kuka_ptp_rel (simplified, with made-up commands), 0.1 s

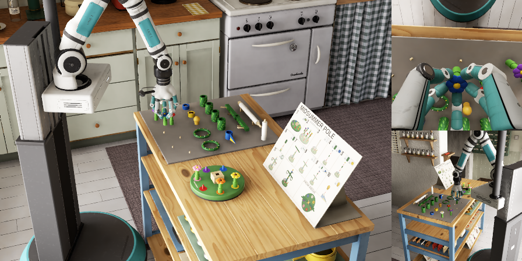R joints -23 25 133 0 22 -40, 404 145 911, 0 0 -100, 46 89 0, 28, tips 0 -22 146, 22 -7 145, 13 18 146, -13 18 146, -21 -7 146. Torso joints 752. Base. Camera 740 -1981 2073, -8 86 -50, 100 9 -1

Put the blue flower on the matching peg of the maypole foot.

PTP_REL {A1 3.03, A2 0.22, A3 -1.68, A4 -0.02, A5 1.46, A6 -3.01}
GRIP(12.8)
SET_index({index_x 1.1, index_y -0.2, index_z 1.2})
SET_middle({middle_x 1.1, middle_y 1.1, middle_z 0.6})
SET_ring({ring_x -1.1, ring_y 1.1, ring_z 1.0})
